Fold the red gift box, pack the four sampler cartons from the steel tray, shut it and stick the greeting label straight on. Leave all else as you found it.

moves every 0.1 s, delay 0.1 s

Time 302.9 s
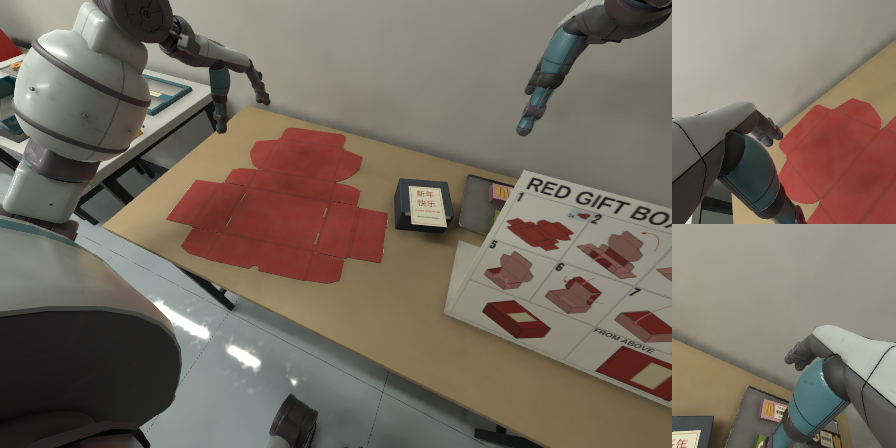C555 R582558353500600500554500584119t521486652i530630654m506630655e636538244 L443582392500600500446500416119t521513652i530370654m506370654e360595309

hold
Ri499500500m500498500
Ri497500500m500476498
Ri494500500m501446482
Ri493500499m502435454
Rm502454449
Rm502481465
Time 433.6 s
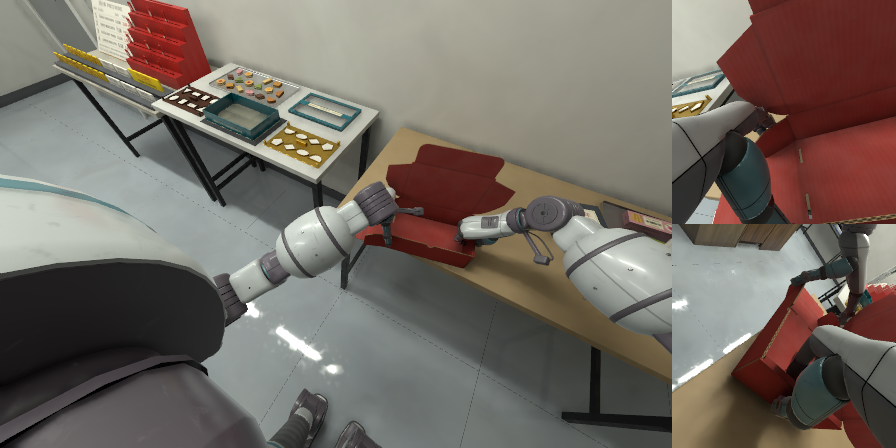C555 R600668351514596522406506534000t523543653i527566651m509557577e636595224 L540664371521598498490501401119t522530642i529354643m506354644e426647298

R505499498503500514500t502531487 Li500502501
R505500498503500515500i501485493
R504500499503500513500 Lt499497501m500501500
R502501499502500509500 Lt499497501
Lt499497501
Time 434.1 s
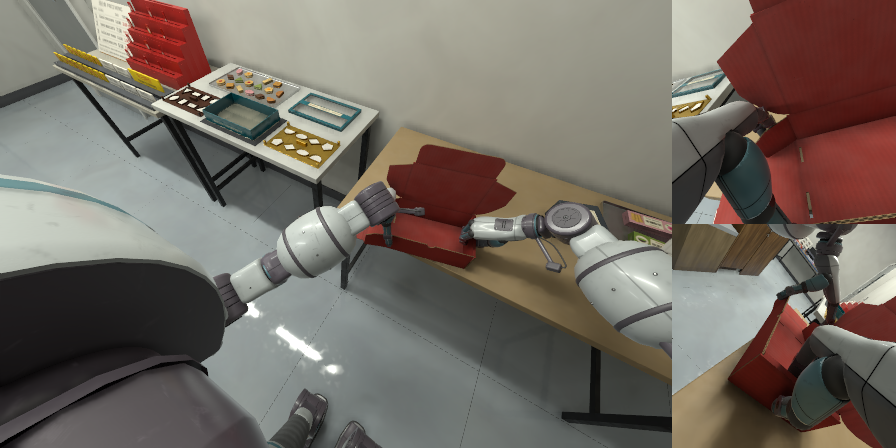C555 R601667350494596527407485534000t522543653i525567652m509558578e634599221 L540665371521598498490500401119t523528643i530355643m506355644e426647298

Li500503502m500501501
hold
R500503500499500501500 Lt499497501
R500506501498500500500
R500508501498499499500 Lt499497502
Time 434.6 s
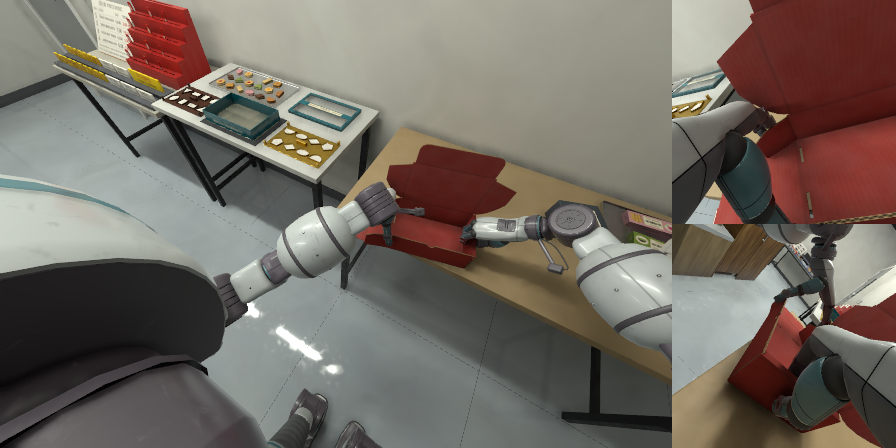C555 R601667351493596527407484534000t522543653i525567652m509558578e634599222 L540665371521598499490501401119t523527643i530355644m506356645e426647298

R500511501497499498500 Lt498497502m500501501
R500514501496499498500 Lt499496502i500504502
R500517502496499498500 Lm500501501
R501520502496499499500 Lm500501500
R501523503496499499500 Lt499496501i499504502m500502500
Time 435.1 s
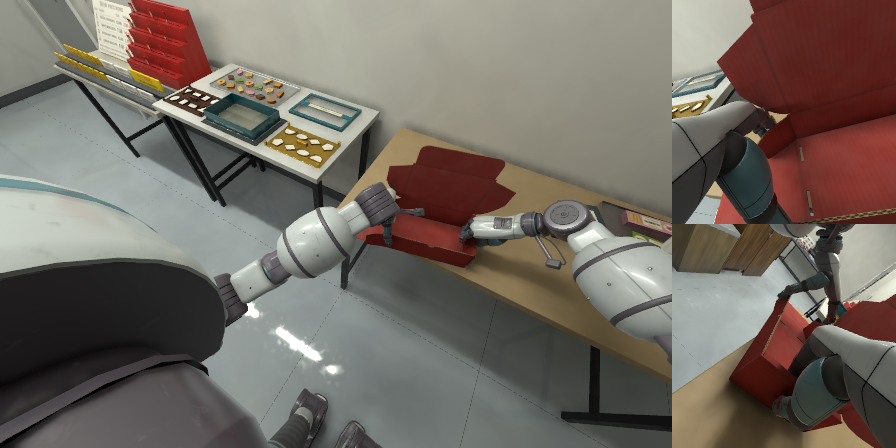C555 R601668352498597524406490533000t521544653i525567652m509557576e635598225 L540665371521598499490501401119t522524645i530356644m506357646e426647299

R501525503495499499500 Lt500496501i499505502
R502525503 Lt500498501i499504502m500501501
R502525503 Lt500500501
Rt504529488i503483492 Lt500501500i499501501
Lt500502499
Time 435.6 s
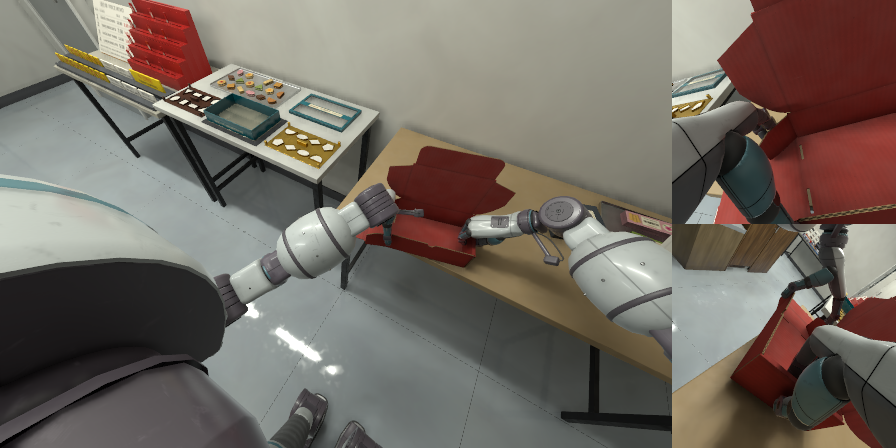C554 R602669352501598522406494532000t521544652i525568652m509557575e635598228 L540665372521598499490501401119t522521646i530358645m506359647e427647299

R502523503 Lt499501500i500501501
R502520503 Lt500499500i500501500
R502516503 Lt500499501i500501500m500499500
R502512503e497500506 L502500504t500499500i500500499m500499499
R501510503 L502499504t503501499m500498498
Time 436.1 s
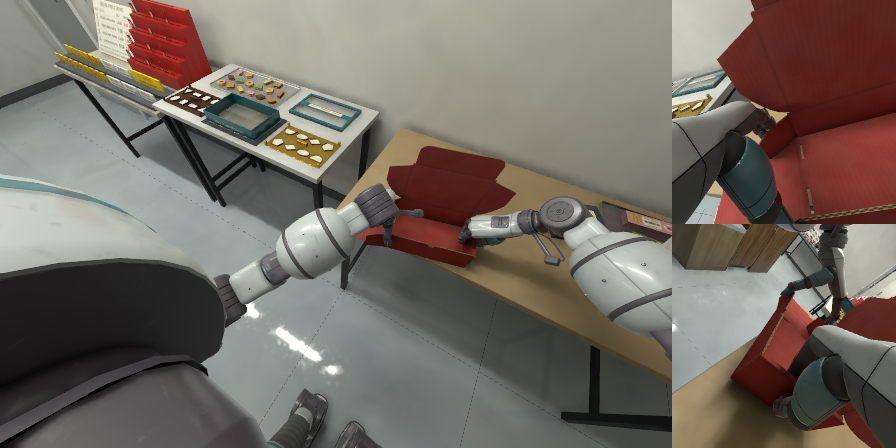C555 R602668352501598521406494533000t521544652i525568652m509557575e635597227 L540665371521598499490501401119t522522646i530356644m506359647e426647298

R501509503498499502500 L502498503t505502499i500499499m500498498
L499497503499500500500t505505498i501496497m500496497
L491489506496501500500t497511495i501491493m500492495
L481483510494503501500t494513491i501487489m500489492
L475482512495507502500t496512490i500487487m500488490
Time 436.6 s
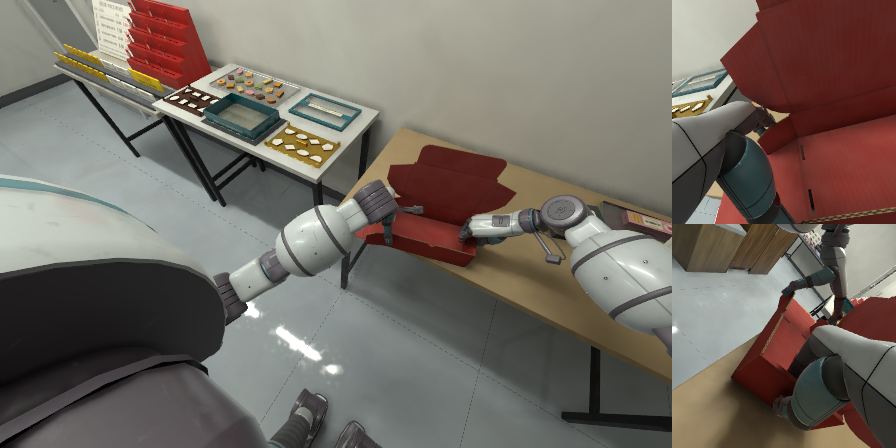C555 R601668352500598521405493532000t521545652i525568652m509557576e635597228 L537662372520598496489498401119t524532642i530349638m506351642e424646301

L472486509497509503500t499510490i500493493m500491491
L471488507499511504500i500498499
L471489506500511504500
L471489506500512503500m500499500e465481514
L474491505499510503500
